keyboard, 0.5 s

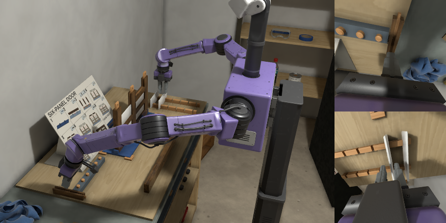R 4 972 1959, 2 100 -1, -96 2 29, 22. L -371 1006 1175, -32 94 10, -29 0 -96, 0. Base. Camera 1924, 1 49 87, 100 -3 0

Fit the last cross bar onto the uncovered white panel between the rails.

L> f10
